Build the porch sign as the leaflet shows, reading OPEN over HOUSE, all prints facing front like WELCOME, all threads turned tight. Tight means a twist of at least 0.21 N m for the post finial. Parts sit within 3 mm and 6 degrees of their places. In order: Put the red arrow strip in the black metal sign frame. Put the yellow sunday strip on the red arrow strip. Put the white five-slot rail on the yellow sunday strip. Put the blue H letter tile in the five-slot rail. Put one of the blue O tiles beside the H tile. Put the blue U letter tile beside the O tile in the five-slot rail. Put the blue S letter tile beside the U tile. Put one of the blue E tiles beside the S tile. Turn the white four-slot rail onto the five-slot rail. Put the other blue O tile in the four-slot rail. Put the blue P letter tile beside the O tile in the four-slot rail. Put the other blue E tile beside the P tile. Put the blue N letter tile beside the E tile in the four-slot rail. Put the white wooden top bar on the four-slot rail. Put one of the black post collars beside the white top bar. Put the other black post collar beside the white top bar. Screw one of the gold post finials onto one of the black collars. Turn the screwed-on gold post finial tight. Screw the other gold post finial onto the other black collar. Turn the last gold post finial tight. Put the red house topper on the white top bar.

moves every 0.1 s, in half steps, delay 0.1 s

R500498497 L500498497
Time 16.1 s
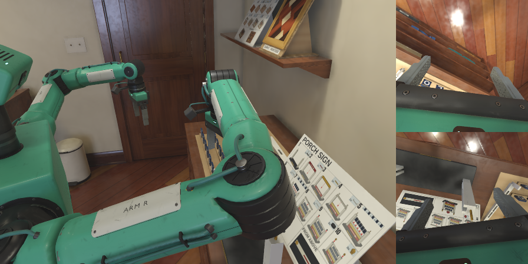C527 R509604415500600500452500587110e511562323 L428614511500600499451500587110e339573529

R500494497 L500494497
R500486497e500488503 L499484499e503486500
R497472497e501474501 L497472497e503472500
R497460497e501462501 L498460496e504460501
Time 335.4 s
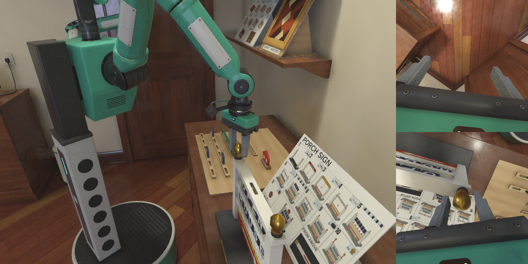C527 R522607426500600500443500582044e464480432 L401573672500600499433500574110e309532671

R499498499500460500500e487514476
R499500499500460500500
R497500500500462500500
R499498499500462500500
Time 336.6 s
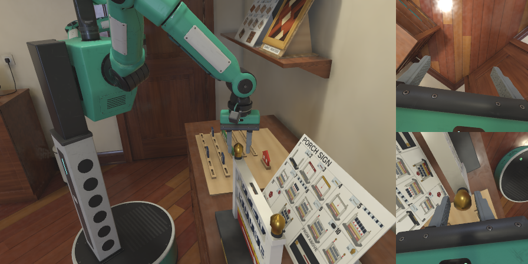C527 R522607425500600500400500509044e455488419 L401573672500600499433500574110e309533671

R496498499500462500500
R499498499501460499500
R499498499501460499500
R499500499500462500500
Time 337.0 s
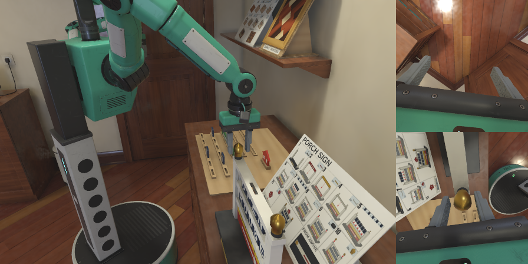C527 R522606425500600500402500480044e453490416 L401573672500600499433501574110e309533671

R497500500500462500500
R499498499500460500500e490518482
R499498499500460500500
R499498499500460500500
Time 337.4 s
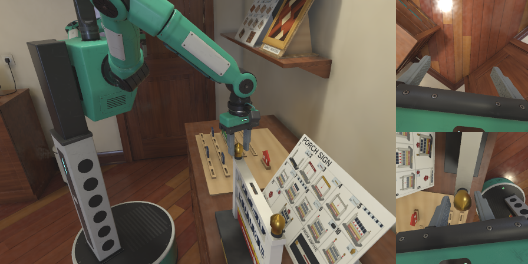C527 R522606425500600500412500453044e451494413 L401573673500600499433501574110e309532671

R497500500500462500500
R497498500500462500500
R497498500500460500500
R499498499500460500500
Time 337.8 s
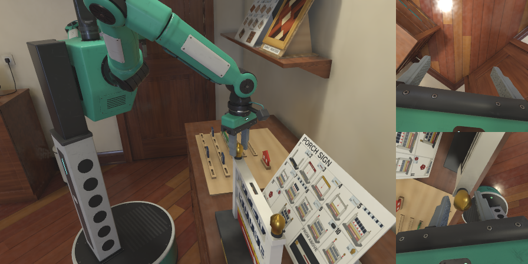C527 R522606425500600499429500429044e449496410 L401573672500600499433500574110e309532671

R499500499501462499500
R499498499501462499500
R497498500500460500500e491518486
R497498500500460500500
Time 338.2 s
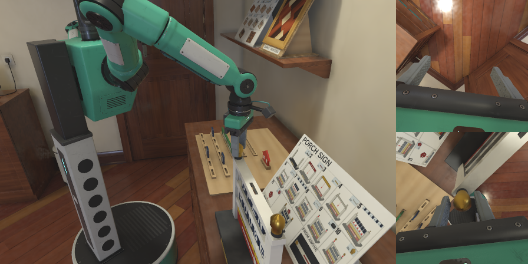C527 R522606425500600500452500412044e447499407 L401573672500600499433500574110e309532671

R499500499500460500500
R499500499500462500500
R499500499500462500500
R497498500500460500500
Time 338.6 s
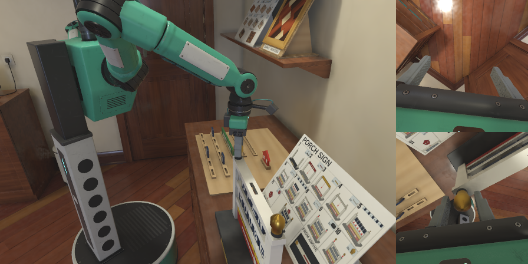C527 R522607425500600500479500402044e446503405 L401573672500600499433500574110e309533671

R497498500500462500500
R497498500500478500500
R499498499
hold
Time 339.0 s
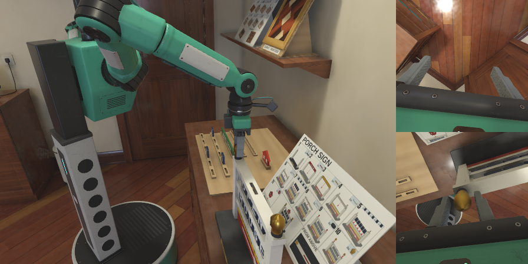C527 R522607425500600499501499400044e445505404 L401573672500600499433500574110e309533671

R499498499501500499500
hold
hold
R497498500500484500500
R497498500500468500500
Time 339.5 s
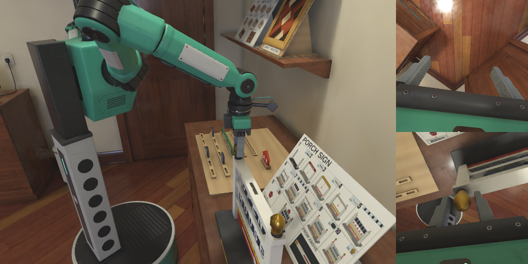C527 R522607425500600500501500400044e445505403 L401573672500600499433500574110e309533671

R499500499500460500500
R499500499500460500500
R499498499500460500500e497518489
R497498500500460500500
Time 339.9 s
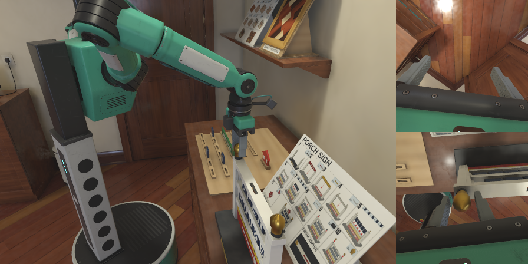C527 R522607425500600500526500404044e444507402 L401573672500600499433500574110e309533671

R499498499500460500500
R499500499500462500500
R499498501500462500500
R497498500500462500500
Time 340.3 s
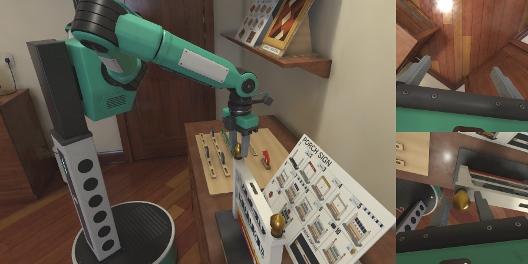C527 R522607425500600500553500415044e443510400 L401573672500600499433500574110e309532671

R497498500500462500500
R499500499500466500500
R499498499500474500500
R499496499501484499500
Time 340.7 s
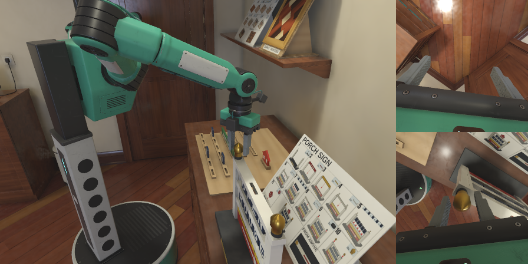C527 R522607425500600499574500433044e443512399 L401573672500600499433500574110e309532671

R497480500501492499500
R497464500e486498500
R497454500e484494502
R500458503e492494503
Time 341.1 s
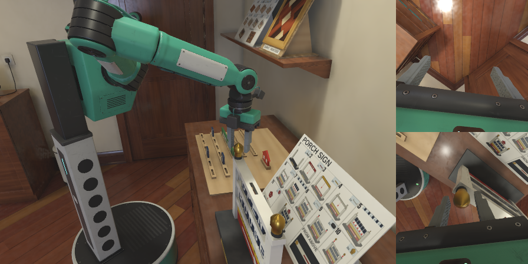C527 R522603425500600500579500439044e440512399 L401573672500600499433500574110e309532671

R510478515e511496503
R525500532500498500500e535506500
R541518553500492500500
R553528569500486500484
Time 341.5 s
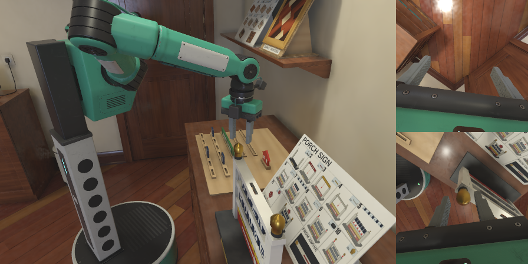C527 R524598429500600500579500439044e442511399 L401573672500600499433501574110e309532671

R559534581500480500500
R559536583500476500500
R557538585500472500500
R557540585501470499500
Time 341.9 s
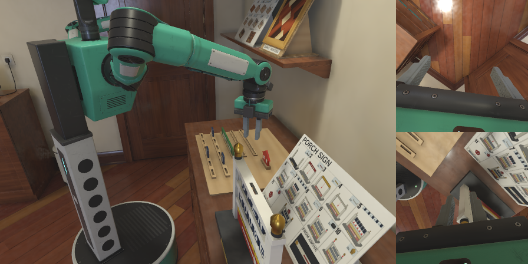C527 R537605445500600500587500450028e462518401 L401573672500600499433500574110e309532671

R556544586501470499500e592574519
R550546586500468497500
R538552585500468497500
R525560581500468500500
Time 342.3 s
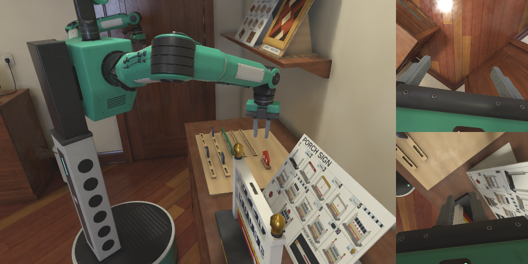C527 R549615463500600500596500471028e481532406 L401573672500600499433500574110e309532671

R519566582500468500500
R521566583501470499500
R525564584501472499500
R532562585501474499500
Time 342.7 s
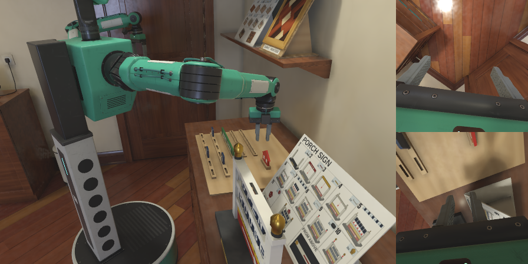C527 R554628481500600500600500494028e496549413 L401573672500600499433500574110e309532671

R538558585500478497500
R539554584499482499500
R536546573
R530540556501496499500
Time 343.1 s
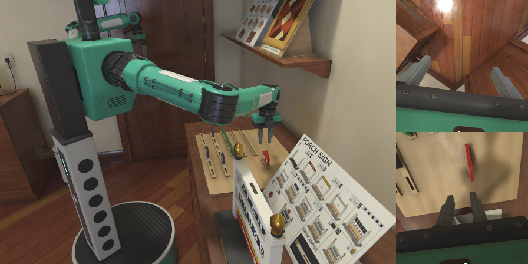C527 R562641499500600499599500510028e507570426 L401573672500600499433500574110e309532671

R518532533
R506524514
R500514503
hold
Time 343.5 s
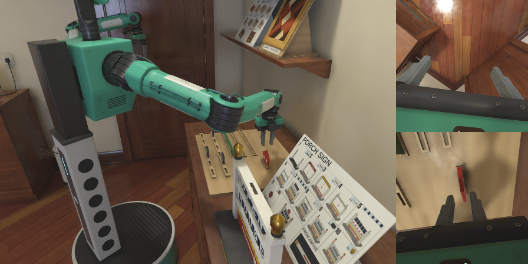C527 R566649507500600500599500512028e511578434 L401573672500600499433500574110e309533671

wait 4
R499496499
hold
hold
hold
R498512496
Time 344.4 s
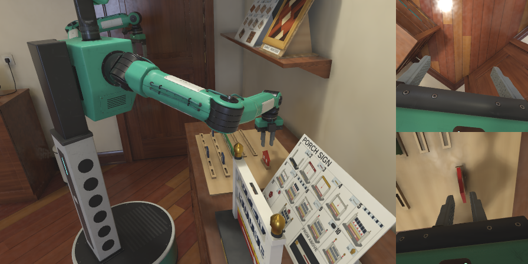C527 R566650507500600500599500512028e511579434 L401573672500600499433500574110e309533671

R498530496
R498542496
R499544499
R497542500
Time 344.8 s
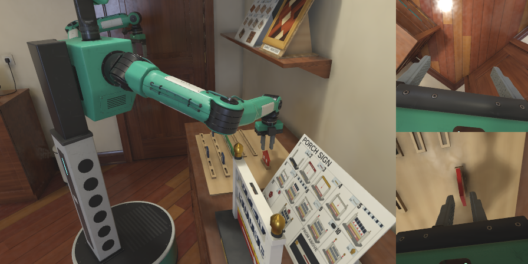C527 R567655507500600500599500512028e511580435 L401573672500600499433500574110e309533671

R499534501
R499524499e504506510
R499516499
R497506500
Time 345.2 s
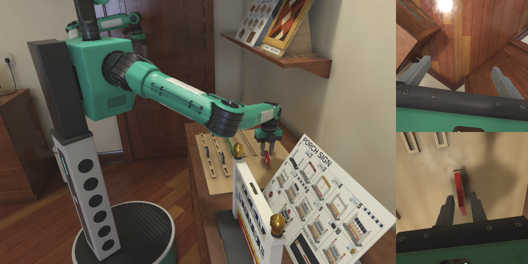C527 R567663507500600500599500512028e511583436 L401573672500600499433500574110e309532671

R497502500
hold
R499498499500502500472
hold
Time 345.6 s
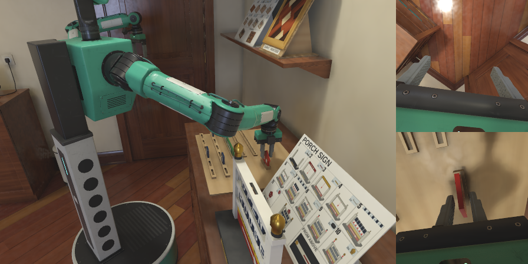C527 R567664507500600500599500512028e511583437 L401573672500600499433500574110e309532671

hold
hold
hold
hold
R497480500
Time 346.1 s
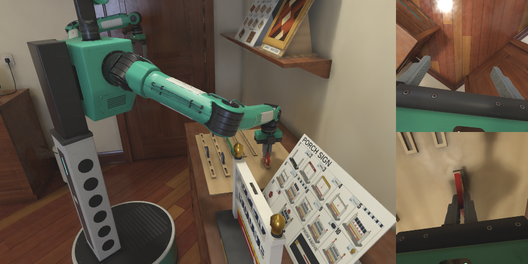C527 R567664507500600500599500511007e511583437 L401573672500600499433500574110e309532671

R497462500
R497456494
R493462485
R483464462
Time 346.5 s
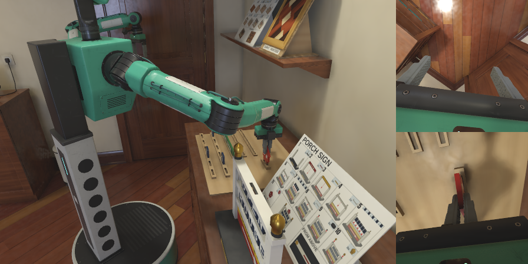C527 R566658506500600500599500511007e511581435 L401573672500600499433500574110e309532671

R476462441
R465456423
R461448413
R461442408
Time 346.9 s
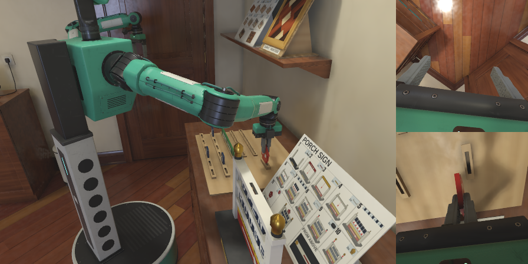C527 R561649493501600500599499511007e506570425 L401573672500600499433500574110e309533671

R462438409
R464434413
R467432416
R470426419
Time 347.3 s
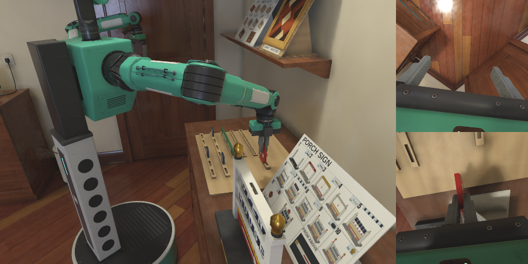C527 R554636475501600500599499511007e496548413 L401573672500600499433500574110e309532671

R471422420e437424471
R477416423e434432473
R477416423
R478420421499498501500
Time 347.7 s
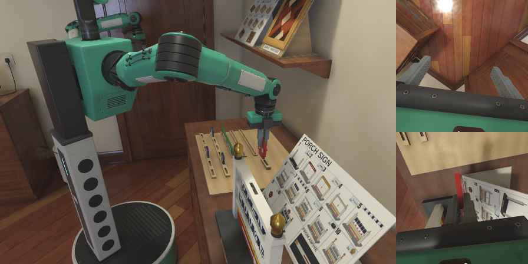C527 R548620458501600500599499511007e482530406 L401573672500600499433500574110e309532671

R477426417
R476434411
R473442403
R471452400
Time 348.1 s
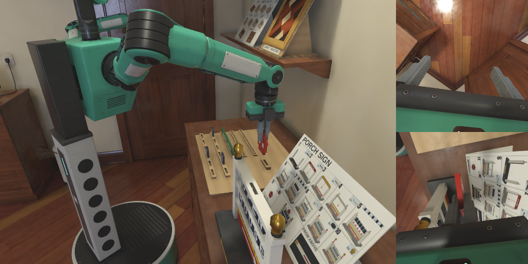C527 R544605440500600500599500512007e467518403 L401573672500600499433500574110e309532671

R468460398
R466468396e437490487
R465474395
R463480393
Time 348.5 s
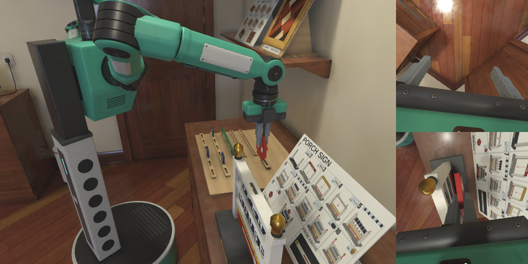C527 R537597418500600500599500512007e453513400 L401573672500600499433501574110e309532671

R462484395
R462488401
R464490408
R471496426
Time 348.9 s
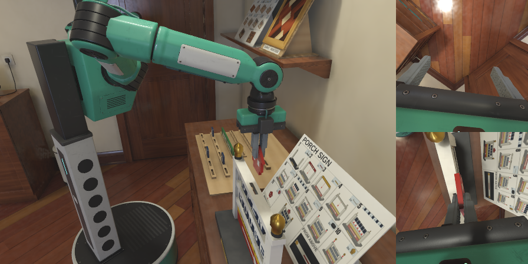C527 R530595397500600500599500512007e442513399 L401573672500600499433501574110e309532671

R480504448
R488514472
R496522490
R497516500
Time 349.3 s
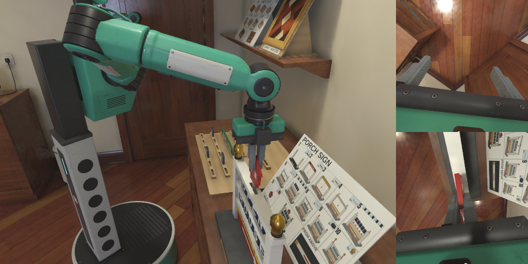C527 R526597387500600500599500512007e438514398 L401573672500600499433500574110e310532672

hold
hold
hold
hold
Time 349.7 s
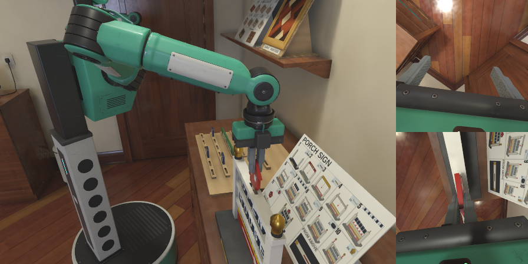C527 R526598387500600499599500512007e439515397 L401573672500600499433500574110e309532672

hold
R499502499
R497506497501500499500
R497508497
R496508499
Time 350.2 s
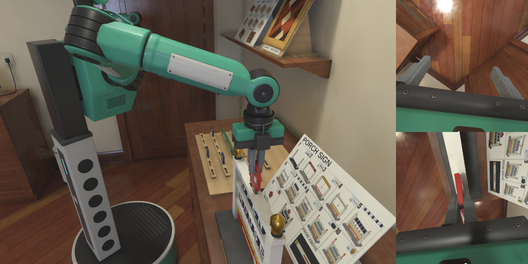C527 R526599387500600500599500512007e439515397 L401573672500600499433500574110e309532672

R497508500
R497510500
R497510500
R497510500
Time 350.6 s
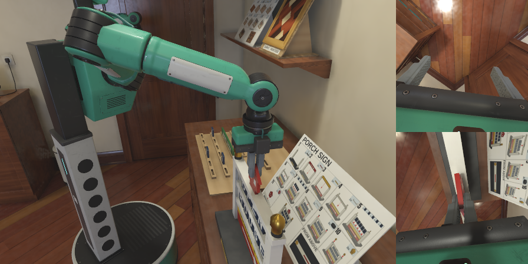C527 R526601387500600500599500512007e439516397 L401573672500600499433500574110e309532671

R497508500
R497508500
R497506500
hold
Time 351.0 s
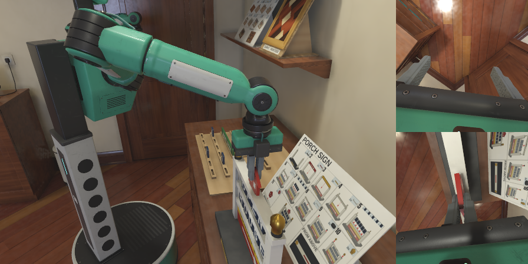C527 R526604387500600500599500512007e439517397 L401573672500600499433500574110e309532672

hold
R499498499
hold
R497498500500500500515
R497498500
hold
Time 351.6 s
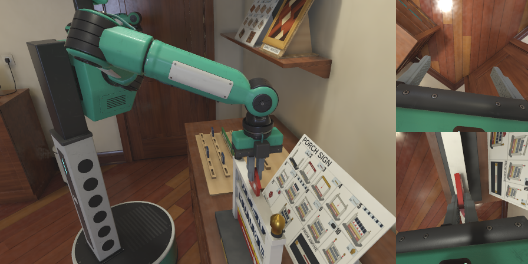C527 R526604387500600500599500512020e440517397 L401573672500600499433500574110e309532672

hold
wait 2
R499482499
R497464500e490496502
R496448499
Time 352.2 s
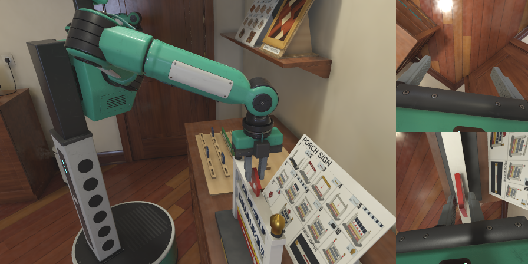C527 R526603387500600500599500512022e440516397 L401573672500600499433500574110e309532672

R493442499
R479440496
R460442495500500500540
R435448493500500500540
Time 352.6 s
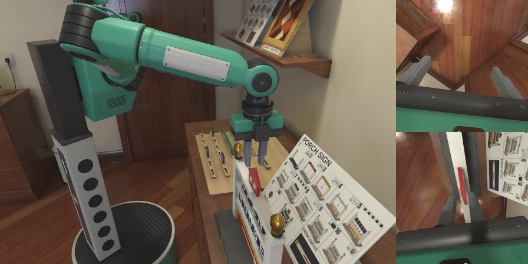C527 R525592387500600500599500512022e435513398 L401573672500600499433500574110e309533671

R416458492500500500540e417486509
R423474491500500500540e418530491
R443488493501500501540e430594466
R459494494501500501521e446646455
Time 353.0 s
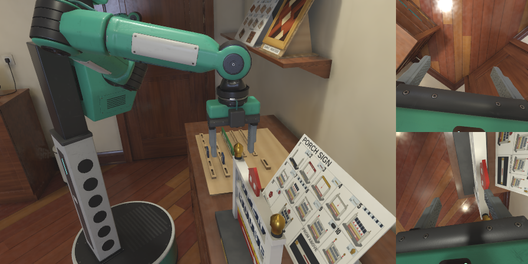C527 R510583385501600499599500512089e420512399 L401573673500600499433501574110e309532671

R463496492e458654463
R463496492e477642475
R465494497e488616486
R479496499e494568494
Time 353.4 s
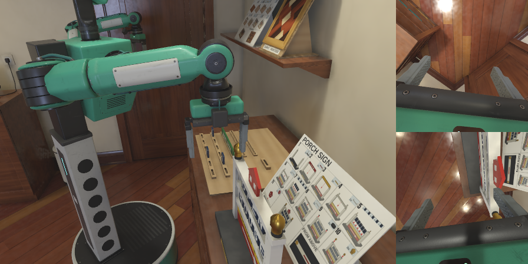C527 R501582384500600500599500512110e410542391 L401573672500600499433500574110e310532672

Re501522499
hold
R500498500500500500500
hold
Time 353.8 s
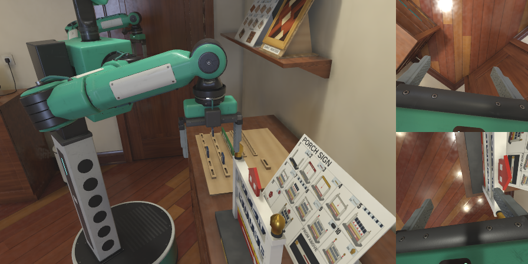C527 R499582384500600500599500512110e410550390 L401573672500600499433501574110e310533671

hold
hold
hold
hold
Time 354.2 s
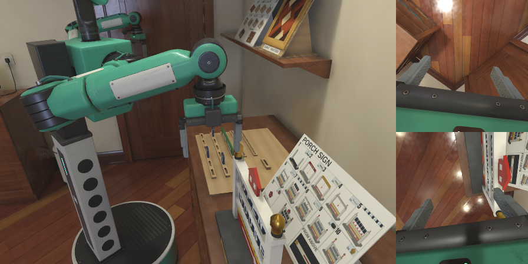C527 R499582384500600500599500512110e410550390 L401573672500600499433500574110e310533672

hold
hold
hold
hold
